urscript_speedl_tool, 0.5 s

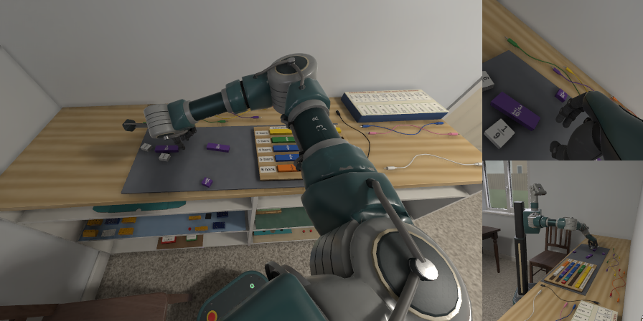R -215 481 458, 1 100 4, -3 -4 100, 29, tips 15 25 124, 24 69 125, 6 69 125, -10 40 66, -21 39 59. Base. Head -32 52. Camera 543, 0 79 61, 100 0 0

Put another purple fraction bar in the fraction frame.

speedl(in_tool([0.095, 0.017, 0.018, 0.00, 0.00, 0.00]), a=5)
rq_move(178)
set_thumb([0.000, 0.000, 0.000])
set_index([0.000, 0.000, 0.000])
set_middle([0.000, 0.000, 0.000])
set_ring([0.000, 0.000, 0.000])
set_little([0.000, 0.000, 0.000])
set_base([0.000, 0.000, 0.000])
set_head([0.00, 0.00])
